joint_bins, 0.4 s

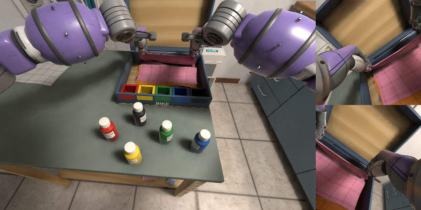R joints 111 33 -75 92 38 -69 59, 681 -90 101, 23 1 -97, 97 6 23, 0, tips 16 49 124, 21 61 126, 4 59 125, -13 56 120. L joints 114 36 -81 94 40 -66 62, 680 110 100, 23 -1 -97, -97 4 -23, 0, tips 14 -50 124, 21 -60 126, 4 -58 125, -13 -56 120. Torso joints 321. Base. Head 5 52. Camera 189 6 394, 61 5 -79, 9 -100 0

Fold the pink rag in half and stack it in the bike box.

126 136 124 148 129 119 138 0 128 128 128 128 128 128 128 128 128 128 128 128 128 136 123 148 129 119 138 0 128 128 128 128 128 128 128 128 128 128 128 128 128 128 128 128 128 128
